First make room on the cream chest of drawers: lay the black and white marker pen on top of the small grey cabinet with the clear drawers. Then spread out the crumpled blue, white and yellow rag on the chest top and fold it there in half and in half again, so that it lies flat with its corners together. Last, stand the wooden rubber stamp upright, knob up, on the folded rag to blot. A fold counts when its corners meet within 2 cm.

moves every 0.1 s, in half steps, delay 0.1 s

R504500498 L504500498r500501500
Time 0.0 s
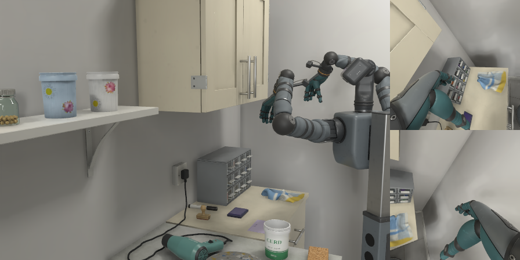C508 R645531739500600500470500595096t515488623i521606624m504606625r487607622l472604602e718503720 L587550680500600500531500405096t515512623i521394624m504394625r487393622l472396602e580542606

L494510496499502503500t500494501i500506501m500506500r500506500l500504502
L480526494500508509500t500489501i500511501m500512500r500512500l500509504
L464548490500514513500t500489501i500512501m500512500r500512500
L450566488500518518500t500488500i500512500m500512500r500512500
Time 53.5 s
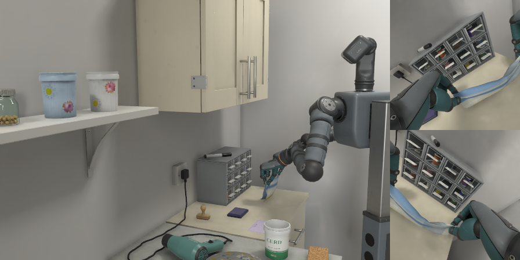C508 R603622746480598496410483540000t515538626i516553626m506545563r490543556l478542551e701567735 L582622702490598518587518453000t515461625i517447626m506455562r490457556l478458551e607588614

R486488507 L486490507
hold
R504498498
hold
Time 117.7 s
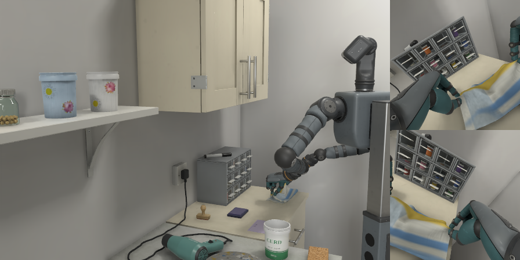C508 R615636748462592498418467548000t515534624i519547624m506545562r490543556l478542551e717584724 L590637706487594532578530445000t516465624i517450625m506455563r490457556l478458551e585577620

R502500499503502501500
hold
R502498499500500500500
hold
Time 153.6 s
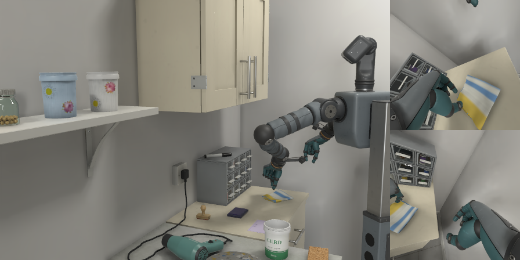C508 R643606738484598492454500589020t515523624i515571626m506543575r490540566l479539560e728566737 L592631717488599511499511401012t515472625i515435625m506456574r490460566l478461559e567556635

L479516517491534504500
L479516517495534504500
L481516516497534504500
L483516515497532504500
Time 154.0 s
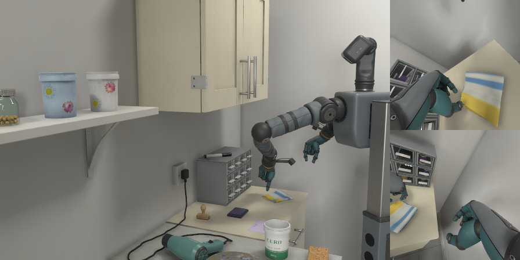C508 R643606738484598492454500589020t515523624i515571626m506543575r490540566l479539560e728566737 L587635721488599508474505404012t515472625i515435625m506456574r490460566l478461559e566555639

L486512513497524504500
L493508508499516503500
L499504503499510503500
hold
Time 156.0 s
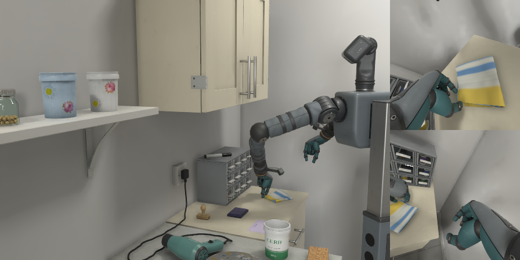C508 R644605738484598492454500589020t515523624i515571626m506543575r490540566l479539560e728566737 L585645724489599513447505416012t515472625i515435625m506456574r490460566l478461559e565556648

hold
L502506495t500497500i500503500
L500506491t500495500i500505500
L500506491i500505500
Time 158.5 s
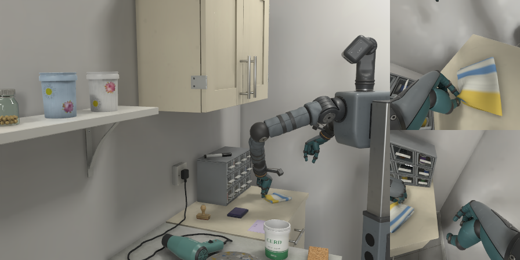C508 R643606738484598492454500589020t515523624i515571626m506543575r490540566l479539560e728566737 L584645722489599513447505416000t514462624i517446625m507456569r490459562l479460556e565556647

Lm500500502
Lr500500502
Ll500500501
Lm500500501
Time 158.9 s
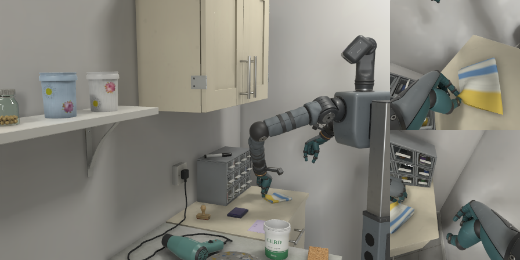C508 R643606738484598492454500589020t515523624i515571626m506543575r490540566l479539560e728566737 L583644722489599513447505416000t515463624i517445625m507456572r490460564l479461558e565555647

hold
Lt500501500
L502498495t500504501i499496501m500500501
L498498492t500509501i499490501r500500501l500500501
L498498492t500510500i499488500m500500501
L498498492t500508500
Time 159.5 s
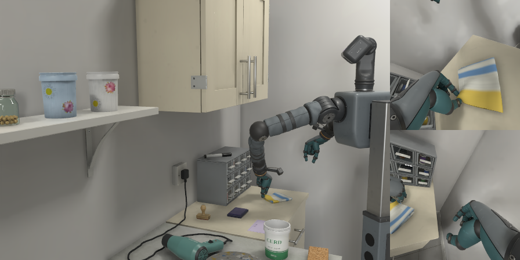C508 R643606738484598492454500589020t515523624i515571626m506543575r490540566l479539560e728566737 L583644721489599513447505416002t515466624i516441626m507456573r490459565l478461559e565555646

L501498493
L501496493
L502490495
L501482497
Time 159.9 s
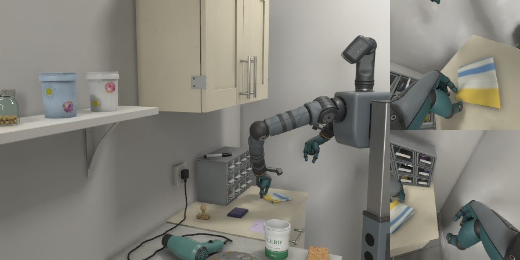C508 R643606738484598492454500589020t515523624i515571626m506543575r490540566l479539560e728566737 L582644719489599513447505416014t515474624i515433625m507456574r490459566l478461559e565554645

L501474497
L504470498
L504472498
L504478500
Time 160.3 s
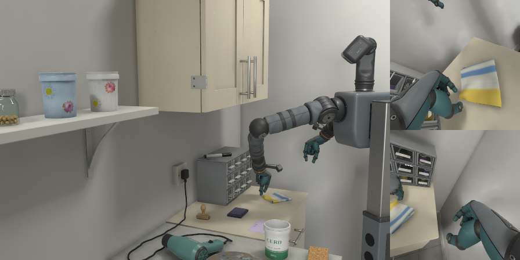C508 R643606738484598492454500589020t515523624i515571626m506543575r490540566l479539560e728566737 L582639719489599513447505416015t515474624i515433625m507456574r490459566l478461559e564551643

hold
hold
hold
hold
hold
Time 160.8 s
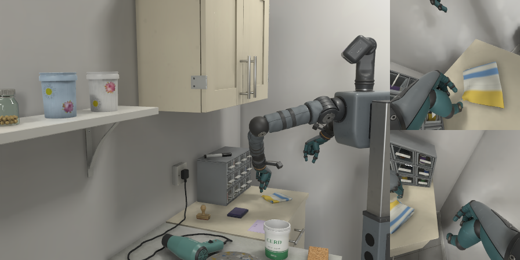C508 R643606738484598492454500589020t515523624i515571626m506543575r490540566l479539560e728566737 L582636719489599513447505416015t515474624i515433625m507456574r490459566l478461559e564549642

Le504514494
Le506520490
Le506518490
Le506518490
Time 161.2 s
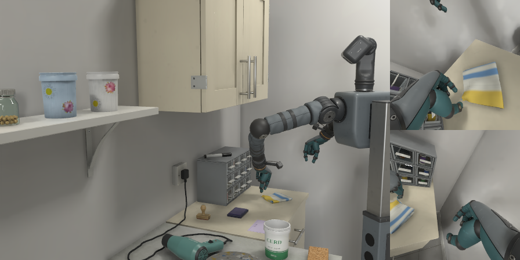C508 R643605738484598492454500589020t515523624i515571626m506543575r490540566l479539560e728566737 L582636719489599512447505416015t515474624i515433625m507456574r490459566l478461559e565551641

Le508522489
Le508520489
Le510522489
Le512526488
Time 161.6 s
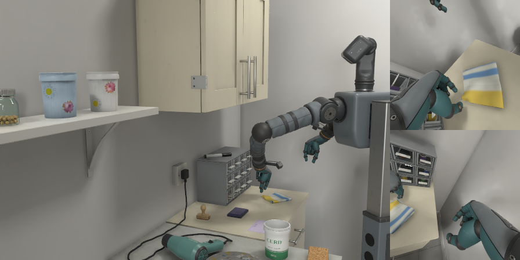C508 R643606738484598492454500589020t515523624i515571626m506543575r490540566l479539560e728566737 L582636719489599513446505416015t515474624i515433625m507456574r490459566l478461559e566555638

Le514528487
Le515532486
Le518536487
Le523538487
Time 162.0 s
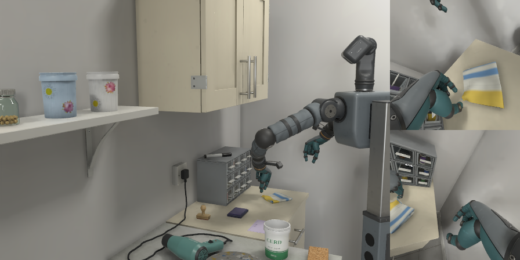C508 R643606738484598492454500589020t515523624i515571626m506543575r490540566l479539560e728566737 L582636719489599513447505416015t515474624i515433625m507456574r490459566l478461559e569560635

Le527542487
Le530546488
Le533548491
Le537550493
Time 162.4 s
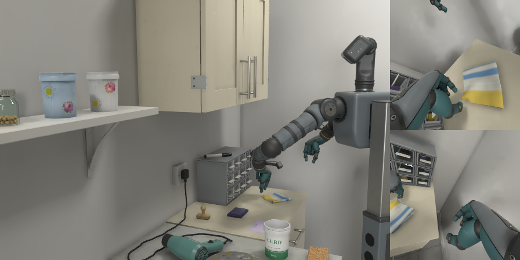C508 R643606738484598492454500589020t515523624i515571626m506543575r490540566l479539560e728566737 L582636719489599513447505416015t515474624i515433625m507456574r490459566l478461559e574569632

Le541552498
Le546552503
L502498499500500500500e547550506
Lt500501500i499499500e547548511
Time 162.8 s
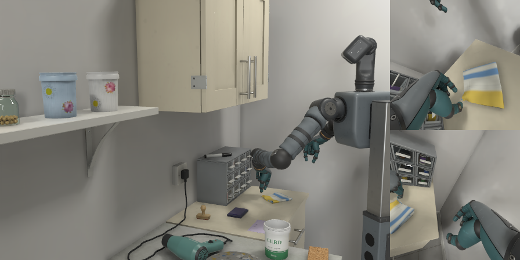C508 R643605738484598492454500589020t515523624i515571626m506543575r490540566l479539560e728566737 L582636719489599513447505416015t515474624i515433625m507456574r490459566l478461559e583580630

L497494490504496500500t500506500i499493500e539530499
L492488479508490498500t500512500i500488500e526510476
L488482466513482498500t500511500i500489500
L484476457517474498500
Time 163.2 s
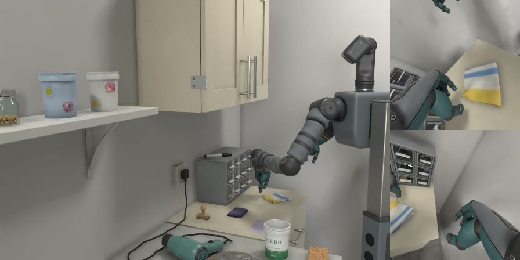C508 R643606738484598492454500589020t515523624i515571626m506543575r490540566l479539560e728566737 L581635716490598516451509413027t515482624i515424625m507456574r490459566l478461559e592586628

L480472450521470497500
L478472449521470499500
L476472450521470499500
L476472450519470498500
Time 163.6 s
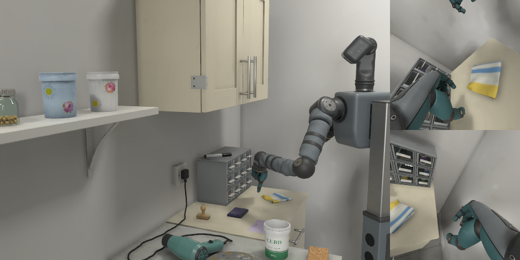C508 R643606738484598492454500589020t515523624i515571626m506543575r490540566l479539560e728566737 L575629706487595529472524407033t515486624i515420625m507456574r490459566l478461559e601585614

L470476448516468497500
L463480447514466498500
L457484447512466497500
L451488448509466496500
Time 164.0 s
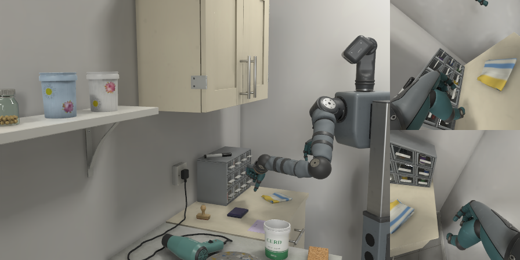C508 R643606738484598492454500589020t515523624i515571626m506543575r490540566l479539560e728566737 L567623695481591536496536407033t515486624i515420625m507456574r490459566l478461559e613583605

L444490449505464496500
L444492452502464495500
L446494453501464493500
L444494453504462494500
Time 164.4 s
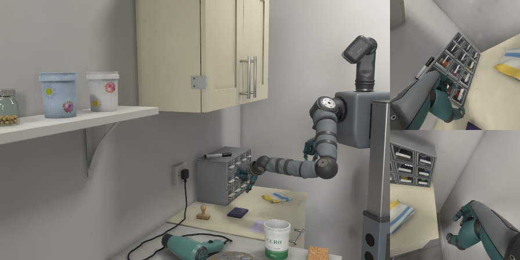C508 R643606738484598492454500589020t515523624i515571626m506543575r490540566l479539560e728566737 L554622685476591534522539411033t515486624i515420625m507456574r490459566l478461559e618582603

L444494453504462494500
L446494453502464495500
L444492453502464495500e501514515
L444492453502464495500e499518521
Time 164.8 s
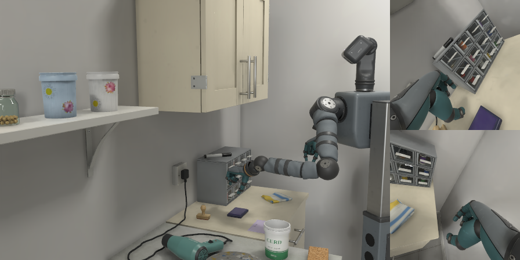C508 R643606738484598492454500589020t515523624i515571626m506543575r490540566l479539560e728566737 L541620675472592528548539421033t515486624i515420625m507456574r490459566l478461559e619583604

L444492453502464495500e489510514
L444494452502464495500
L444492452502464495500
L444494452502464495500
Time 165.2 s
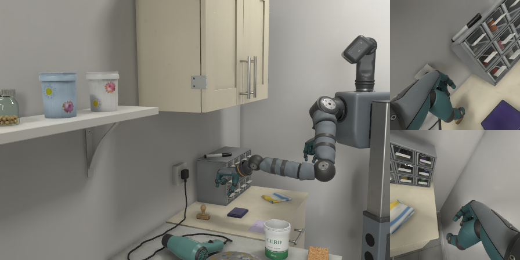C508 R643606738484598492454500589020t515523624i515571626m506543575r490540566l479539560e728566737 L528619664469593522569537438033t515486624i515420625m507456574r490459566l478461559e617586607

L441504455502464495500
L439520461502468495500
L451530472501476497500
L471534490500488500500
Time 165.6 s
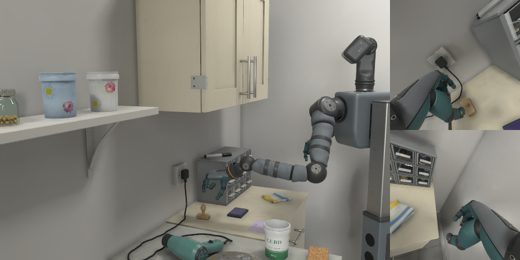C508 R643606738484598492454500589020t515523624i515571626m506543575r490540566l479539560e728566737 L514622655469594516584535458033t515486624i515420625m507456574r490459566l478461559e612589614

L488524499
hold
L502500499500500500500
hold
L503500501t500498500i500501500
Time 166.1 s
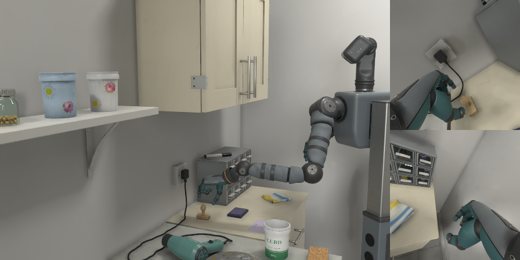C508 R643606738484598492454500589020t515523624i515571626m506543575r490540566l479539560e728566737 L511626655469594514585534461033t515486624i515420625m507456574r490459566l478461559e609590617

L500508500t500492500i500507500
L496520502t500487500i500512500
L493528503t500488500i500512500
L490530503t500489500i500513500
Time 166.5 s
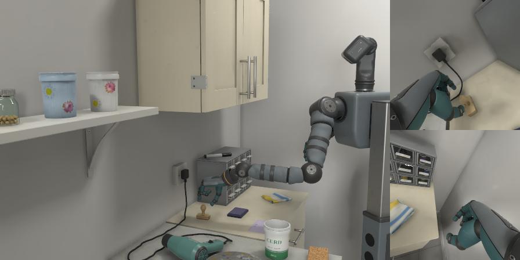C508 R643606738484598492454500589020t515523624i515571626m506543575r490540566l479539560e728566737 L510628655469594514585534461024t515480624i515426626m507456574r490459566l478461559e609590618

L492528502498498501500t500490500i500508500
L494528501t501497499i501505499l501500500
L496520502t501492498i502510497m500500498r500500498l501500498
L500510500t502486495i503517494m500500497r500500497
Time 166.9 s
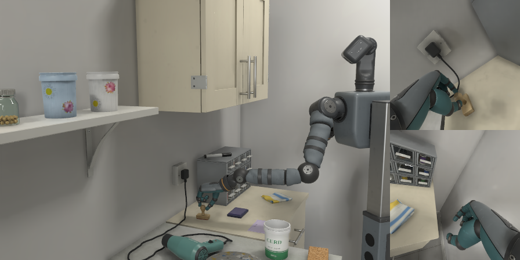C508 R643606738484598492454500589020t515523624i515571626m506543575r490540566l479539560e728566737 L508635656468594514586534462009t515470625i515436626m507456574r490459566l478461559e607591620

Lt502484495i503518494l501500497
Lm500500497r500500497
Lm500500497r500500497l501500497
Lm500500497
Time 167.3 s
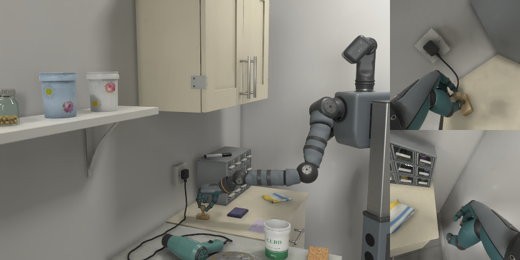C508 R643606738484598492454500589020t515523624i515571626m506543575r490540566l479539560e728566737 L507636656468594514586535462008t515469624i516437625m507456570r490459562l479461556e606591621

Lm500500497r500500497l500500498
Lm500500497l500500498
hold
Lm500500497r499499498l500499498
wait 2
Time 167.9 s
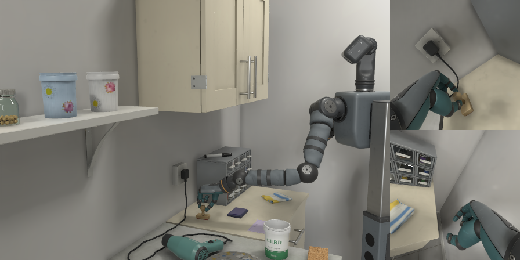C508 R643606738484598492454500589020t515523624i515571626m506543575r490540566l479539560e728566737 L507636656468594514586535462008t515469624i516437625m507456565r490459558l479460552e606591621

L508478498m500499498r500499498l500499499
L513456500499502498500
L526442508500506500500
L544444517502510499500
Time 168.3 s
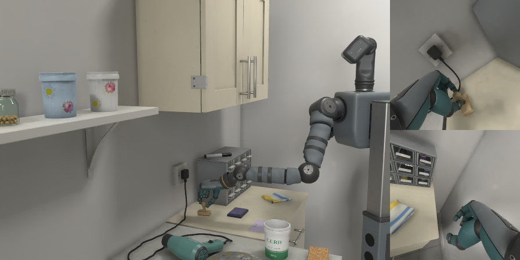C508 R643606738484598492454500589020t515523624i515571626m506543575r490540566l479539560e728566737 L509630657469594514585534460008t515469624i516437625m507455563r490458556l478459551e607591619

L568460530502518499500
L586478541500524500500
L594490548500528500500
L598496551500528500500
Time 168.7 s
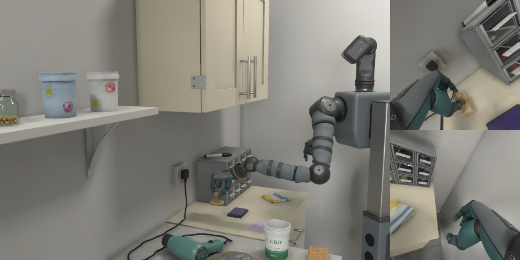C508 R643606738484598492454500589020t515523624i515571626m506543575r490540566l479539560e728566737 L525623664471594518579534449008t515469624i516437625m507455562r490458556l478459551e615590614

L596498552502528499500
L594498552502528499500e526472461
L594498557500528500500e515466457
L593498560500528500500e516482477
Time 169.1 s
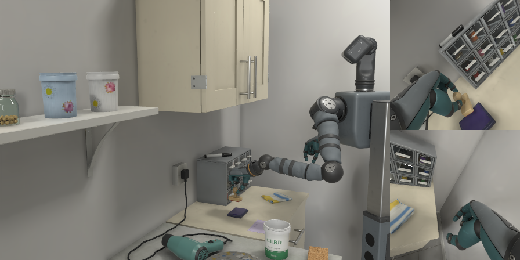C508 R643606738484598492454500589020t515523624i515571626m506543575r490540566l479539560e728566737 L546622675475594523566534433008t515469624i516437625m507455562r490458556l478459551e625587608

L590498563502528499500e515496495
L587498565502528499500e504494494
L585498566500526500500e488494493
L584498568500526500500e483502502
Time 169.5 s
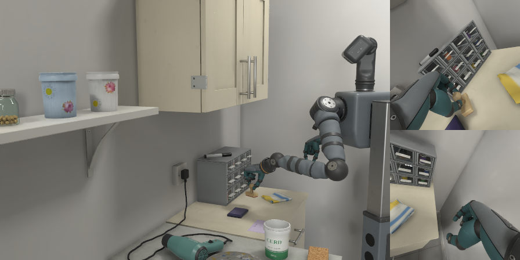C508 R643606738484598492454500589020t515523624i515571626m506543575r490540566l479539560e728566737 L566622689481594528551534421008t515469624i516437625m507455562r490458556l478459551e628585604

L582498569501526497500
L581498572501526497500
L578500571502524499500e491524531
L573502565502522499500e483518528
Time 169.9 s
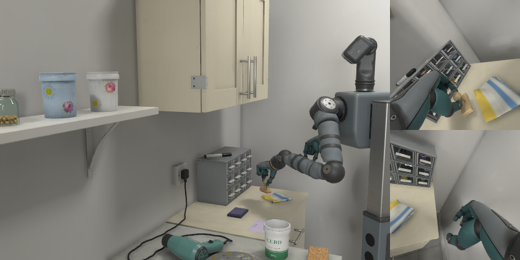C508 R643606738484598492454500589020t515523624i515571626m506543575r490540566l479539560e728566737 L584622705487594531536534413008t515469624i516437625m507455562r490458556l478459551e626587607

L557510546500518500500t503484495r500499500l500499500
L538520528500512500500
L521526516502508499500
L513528509
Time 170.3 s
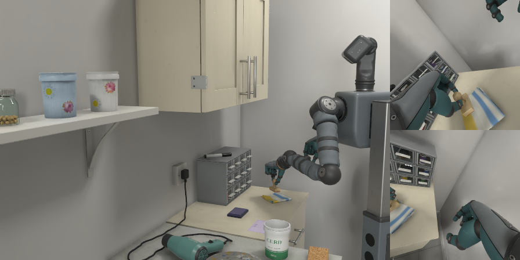C508 R643606738484598492454500589020t515523624i515571626m506543575r490540566l479539560e728566737 L595625714491594533525534409008t517469624i516437625m507455562r490457556l478458551e625591613

L506528504500502500500
L503528501
L502530499
L502528499
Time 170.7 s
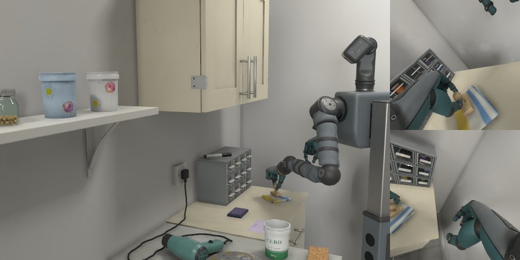C508 R643606738484598492454500589020t515523624i515571626m506543575r490540566l479539560e728566737 L596632715491594533524534409008t517469624i516437625m507455562r490457556l478458551e625592614

L501516497
hold
hold
L502500499
Lt500492498i500509498
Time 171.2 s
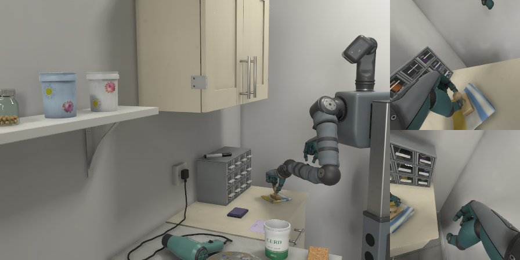C508 R643606738484598492454500589020t515523624i515571626m506543575r490540566l479539560e728566737 L596635715491594533524534409008t517469624i516437625m507455562r490457556l478458551e625592614

Lt499500500i500501500
Lt500501500i500499500
Lt500502500i501499500
Lt500502500i500498500
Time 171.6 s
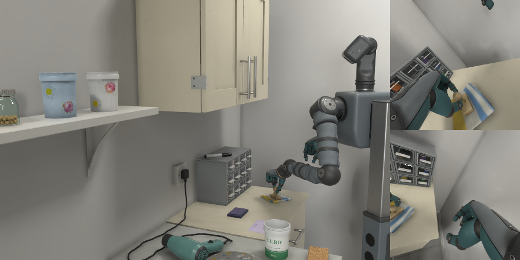C508 R643606738484598492454500589020t515523624i515571626m506543575r490540566l479539560e728566737 L596635715491594533524534409011t516471624i516436626m507455562r490457556l478458551e625592614

Lt500502500i500497500
Lt500508500i500491500m500501504r500501502l500501503
Lt499511500i499489500m500502507r500502506
Lm500502508r500501505l501502506
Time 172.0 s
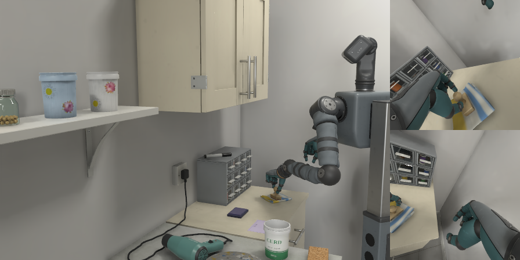C508 R643606738484598492454500589020t515523624i515571626m506543575r490540566l479539560e728566737 L596635715491594533524534409018t516476624i516430626m507456564r490458557l478459552e625592614

Lm499501507r500501503l500501503
Lm499500505r500500502l500500503
Lr500500502l500500502
Lm500499502r500500503
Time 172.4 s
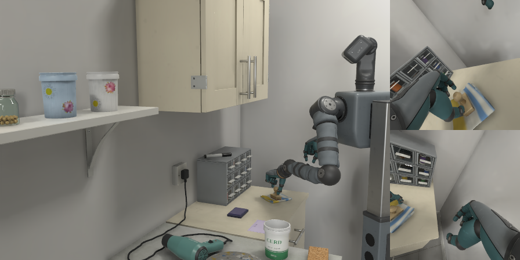C508 R643606738484598492454500589020t515523624i515571626m506543575r490540566l479539560e728566737 L596635715491594533524534409028t515483624i515423626m506457573r490459563l478460557e625592614

hold
Lr500500502l501500501
hold
Lr500501501
Ll500501501
L503490496
L503472492
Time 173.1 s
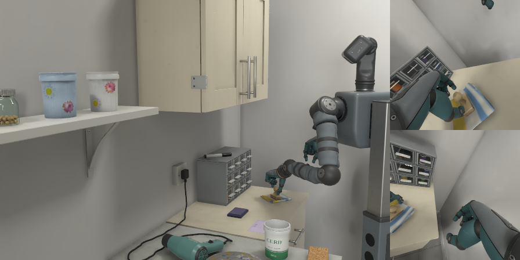C508 R643606738484598492454500589020t515523624i515571626m506543575r490540566l479539560e728566737 L596635715491594533524534409029t515484624i515423626m506456574r490460566l479461559e625592614

L503456488
L502446486
L495444480500498500500
L481448474500494500500
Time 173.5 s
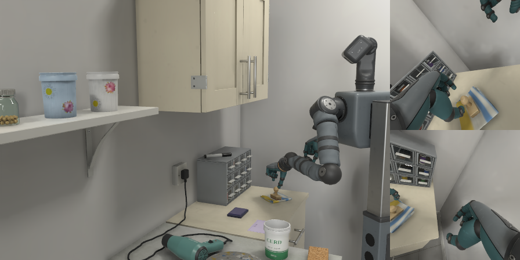C508 R643606738484598492454500589020t515523624i515571626m506543575r490540566l479539560e728566737 L596625713491594533524534409029t515484624i515423626m506456574r490460566l479461560e625590612

L466456465500492500500
L446464457497488499500
L436470451497484499500
L435470452497484499500
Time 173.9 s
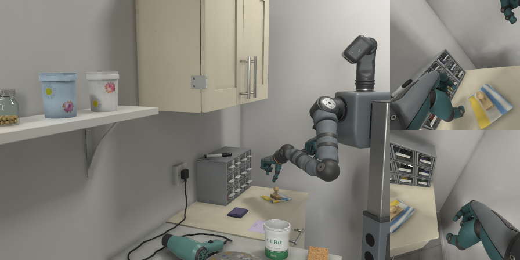C508 R643606738484598492454500589020t515523624i515571626m506543575r490540566l479539560e728566737 L586616705489595531531532411029t515484624i515423626m506456574r490460566l479461560e621586606

L435472453498486501500
L438474454498486501500
L447476459498486501500
L461482470498490501500
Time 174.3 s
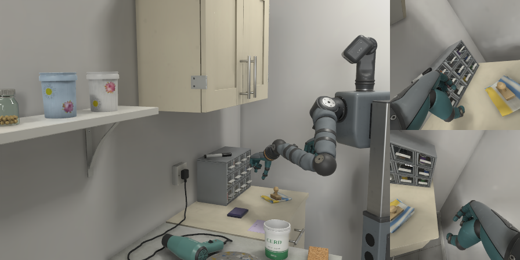C508 R643606738484598492454500589020t515523624i515571626m506543575r490540566l479539560e728566737 L572610695486595528541531414029t515484624i515423626m506456574r490460566l479461560e616579601

L478490482500494500500
hold
L501498497
hold
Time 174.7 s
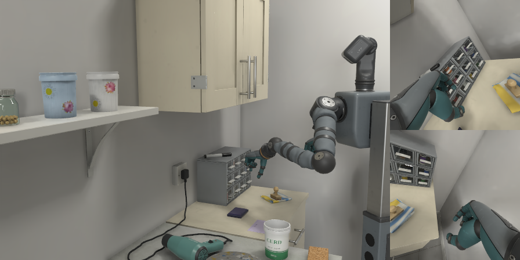C508 R643606738484598492454500589020t515523624i515571626m506543575r490540566l479539560e728566737 L567608692486595528545531416029t515484624i515423626m506456574r490460566l479461560e614576599

hold
L506506508496508502500t500494500i500506500
L510512520495516503500t500489500i500512500e473506513
L514518533490522503500t500488500i500513500e456506519
L517522541488528503500t500489500i501512500
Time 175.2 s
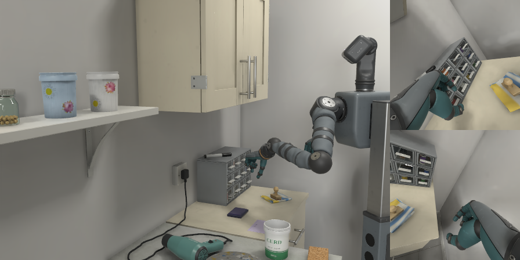C508 R643606738484598492454500589020t515523624i515571626m506543575r490540566l479539560e728566737 L568610695487596526537529412018t515477624i515431626m506456574r490460566l479461560e611576600

L519524544489532505500t499492500i500507500
L519526544489532505500t500497500
L519526544488532503500t500497500
L520526546488534503500
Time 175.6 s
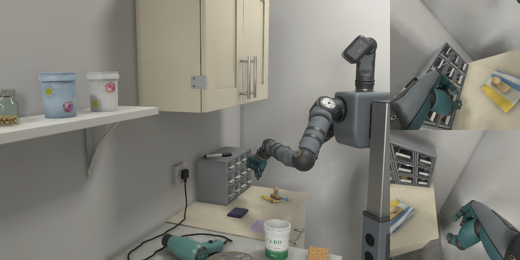C508 R643606738484598492454500589020t515523624i515571626m506543575r490540566l479539560e728566737 L572616705489597520515521403005t515468624i515440626m506456574r490460566l479461560e598576606

L520528546488534503500
L521530543489532505500
L522540541489532505500
L523550538491530504500
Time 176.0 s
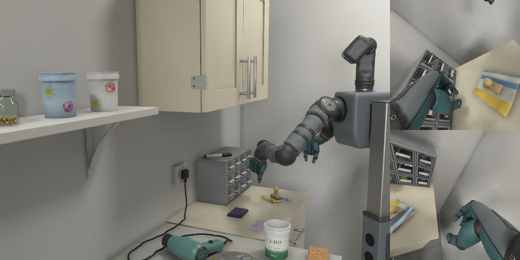C508 R643606738484598492454500589020t515523624i515571626m506543575r490540566l479539560e728566737 L576623714489599513489512401003t515466624i515440626m506456574r490460566l479461560e584573617

L521556534492528506500
L523558529495526507500
L520550524495520504500
L517538516497514504500
